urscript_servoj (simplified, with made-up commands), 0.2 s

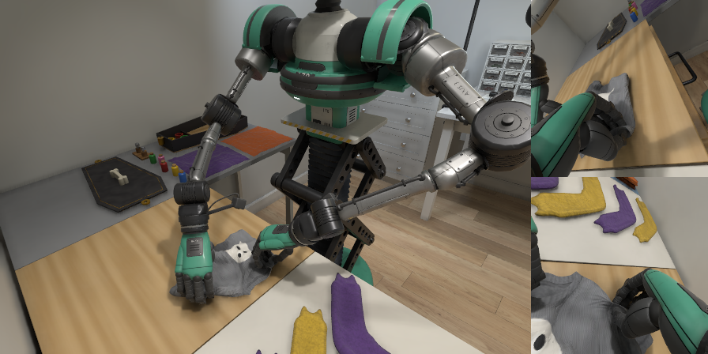R joints 52 2 -62 52 48 -47 -11, 551 89 773, -2 -3 -100, 62 78 -4, 4, tips 17 43 119, 21 60 123, 4 64 124, -12 64 122, -27 66 109. L joints 49 61 -84 104 97 -27 -52, 385 135 775, 4 -13 -99, -31 94 -14, 2, tips 17 -44 119, 21 -60 123, 4 -62 124, -12 -62 121, -28 -65 109. Torso joints 305. Base. Camera 769 536 1330, -59 -64 -50, -72 70 -5
right: servoj([0.9020, 0.0279, -1.0798, 0.9145, 0.8399, -0.8239, -0.1865])
right: rq_move(245)
right: set_thumb([0.017, 0.043, 0.119])
right: set_index([0.021, 0.060, 0.123])
right: set_middle([0.004, 0.064, 0.124])
right: set_ring([-0.012, 0.064, 0.122])
right: set_little([-0.027, 0.066, 0.109])
left: servoj([0.8532, 1.0673, -1.4591, 1.8132, 1.6956, -0.4636, -0.8994])
left: rq_move(250)
left: set_thumb([0.017, -0.044, 0.119])
left: set_index([0.021, -0.060, 0.123])
left: set_middle([0.004, -0.062, 0.124])
left: set_ring([-0.012, -0.062, 0.121])
left: set_little([-0.028, -0.065, 0.109])
set_torso([0.305])
set_base([0.000, 0.000, 0.0000])

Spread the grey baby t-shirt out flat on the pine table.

right: servoj([0.8970, 0.0363, -1.0817, 0.9245, 0.8372, -0.8277, -0.1839])
right: rq_move(254)
right: set_thumb([0.017, 0.047, 0.118])
right: set_index([0.021, 0.056, 0.122])
right: set_middle([0.004, 0.061, 0.124])
right: set_ring([-0.012, 0.061, 0.122])
right: set_little([-0.027, 0.063, 0.109])
left: servoj([0.8549, 1.0586, -1.4618, 1.8054, 1.6885, -0.4658, -0.8926])
left: rq_move(255)
left: set_thumb([0.016, -0.048, 0.118])
left: set_index([0.021, -0.055, 0.122])
left: set_middle([0.004, -0.059, 0.124])
left: set_ring([-0.012, -0.059, 0.121])
left: set_little([-0.028, -0.062, 0.109])
